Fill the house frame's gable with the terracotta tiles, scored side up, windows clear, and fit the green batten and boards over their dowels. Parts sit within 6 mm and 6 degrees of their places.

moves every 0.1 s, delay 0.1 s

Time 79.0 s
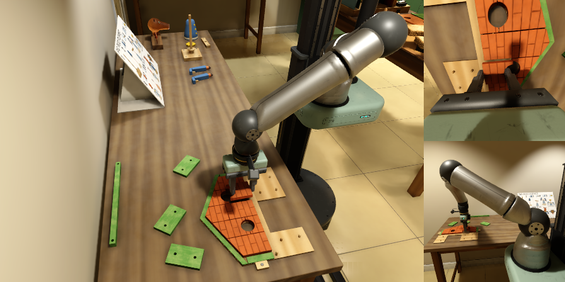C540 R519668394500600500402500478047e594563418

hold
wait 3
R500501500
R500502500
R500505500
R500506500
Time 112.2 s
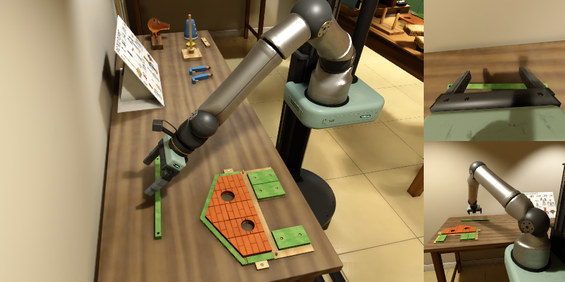C540 R452651395432571483476499597090e554554445

R503478500504479490463
R503484500505478490500
R503490499506476490500
R503496500507475490500
R503500501508474491500
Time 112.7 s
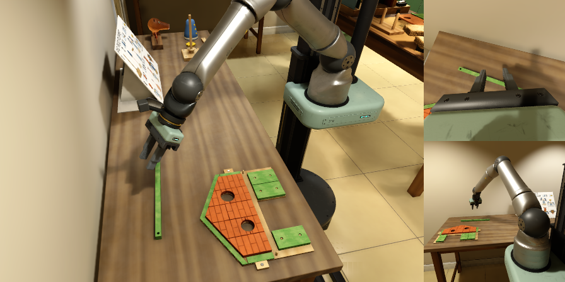C540 R454641395453583470443497582038e538552471

R504501500510474491500
R503501500511475492500
R503502501512475494500
R504501500513475495500
R504501500513475496500
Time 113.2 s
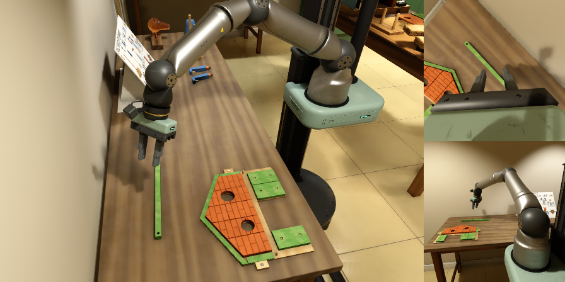C540 R455641396481594471411496545038e526566478

R504501500514476498500
R504501501514476500500
R504501500513478501500
R502500501512481501500
R502500500509487501500
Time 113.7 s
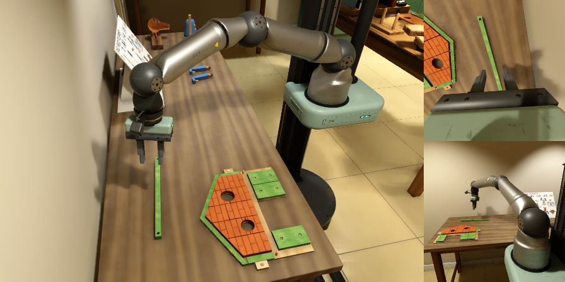C540 R457641396494599491400494499038e525577465

R501501500505493501500
R500500500502497501500
hold
hold
hold
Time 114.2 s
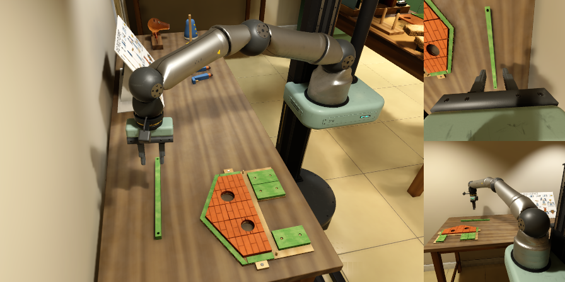C540 R458641396493600499401493485038e526580460

R500508500
R500519500
R500534500
R500543500
R500543500
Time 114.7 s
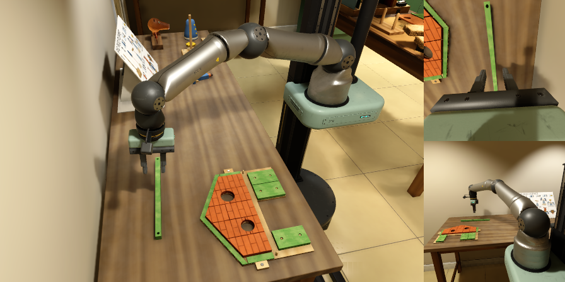C540 R458652396493600499401493485038e525583461

R500537500
R500526500
R500515500
R500506500
hold
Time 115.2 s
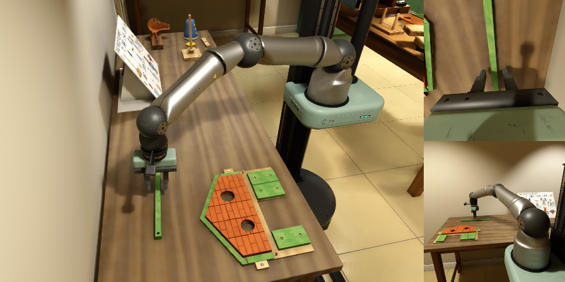C540 R458667396493600499401493485038e523590461

hold
hold
R500506500
R500511500
R500511500
R500507499
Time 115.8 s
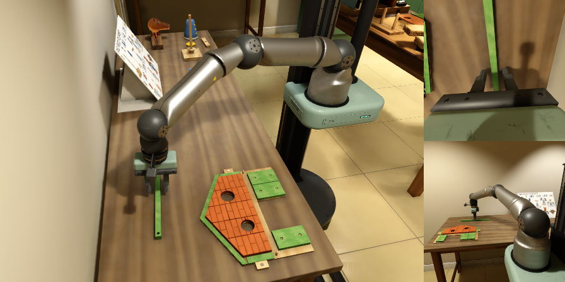C540 R458670396493600499401493485038e522591461

hold
R500501500
R500500501500500500463
hold
hold
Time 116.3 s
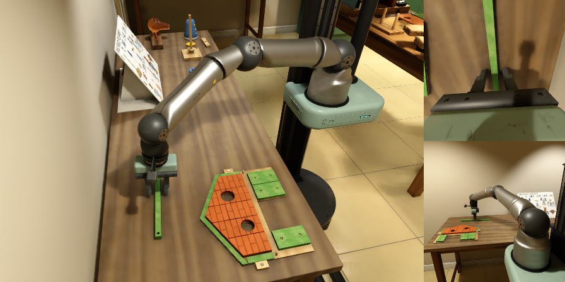C540 R458672396493600499401493485020e522592461

hold
hold
hold
R500491500
R500481500
R502477499
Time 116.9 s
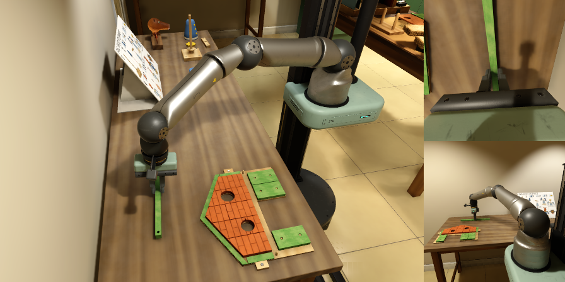C540 R458668396493600499401493485014e523590461

R507480498
R521486496
R535491494500499499500
R546496492
R554499491500499499500
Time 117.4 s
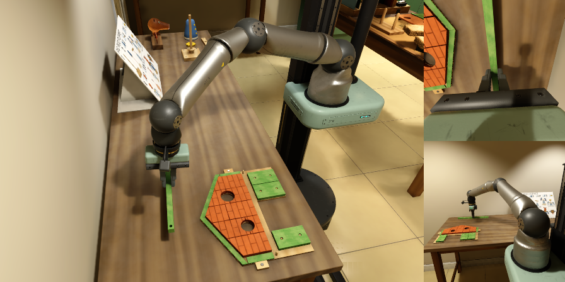C540 R469661394493600499401493484014e524580464

R557499491500498499500e514468502
R557499491
R557500491501499499500
R557500490501498498500
R557500490500498498500
